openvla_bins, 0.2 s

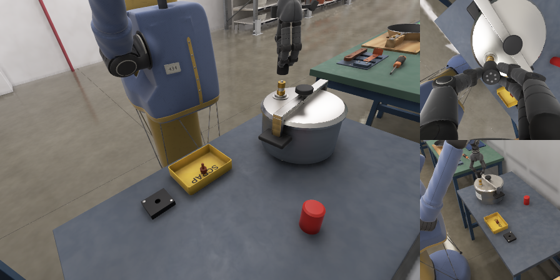R 241 -267 751, 10 80 59, 4 59 -80, 26, tips 0 -24 175, 15 23 177, -15 25 178. Base. Camera 1322, -10 -80 -59

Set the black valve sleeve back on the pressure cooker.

130 136 135 124 127 129 17 128 128 128 128 128 128 128 128 128 128 128 128
